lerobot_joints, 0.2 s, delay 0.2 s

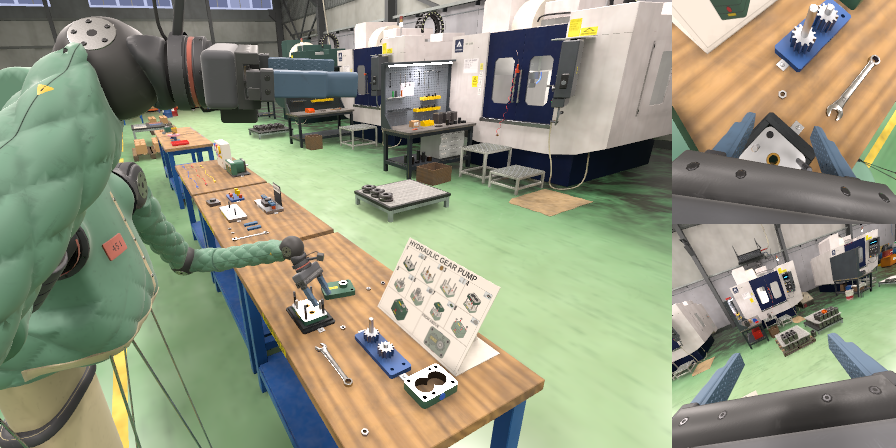R joints 49 79 -1 133 57 -69 -129, 600 -457 873, 100 3 -7, 2 -99 -11, 110. L joints -1 40 -12 121 -133 73 -11, 630 292 114, 42 -36 -83, -65 -76 0, 73. Torso joints 899. Base. Camera 539 -869 881, 12 91 -38, 99 -15 -5
{"right_j1.pos": 49.5, "right_j2.pos": 78.8, "right_j3.pos": -0.8, "right_j4.pos": 133.3, "right_j5.pos": 57.0, "right_j6.pos": -69.2, "right_j7.pos": -128.5, "right_grip.pos": 100, "left_j1.pos": -0.8, "left_j2.pos": 40.0, "left_j3.pos": -11.8, "left_j4.pos": 121.4, "left_j5.pos": -132.7, "left_j6.pos": 73.0, "left_j7.pos": -11.5, "left_grip.pos": 66, "t1.pos": 899.3, "forward.pos": 0.0, "left.pos": 0.0, "turn_left.pos": 0.0}

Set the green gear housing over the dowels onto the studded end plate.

{"right_j1.pos": 49.4, "right_j2.pos": 78.9, "right_j3.pos": -0.7, "right_j4.pos": 133.5, "right_j5.pos": 57.0, "right_j6.pos": -69.2, "right_j7.pos": -128.4, "right_grip.pos": 100, "left_j1.pos": 6.4, "left_j2.pos": 28.3, "left_j3.pos": -20.7, "left_j4.pos": 120.9, "left_j5.pos": -151.5, "left_j6.pos": 83.6, "left_j7.pos": 5.7, "left_grip.pos": 100, "t1.pos": 900.0, "forward.pos": 0.0, "left.pos": 0.0, "turn_left.pos": 0.0}
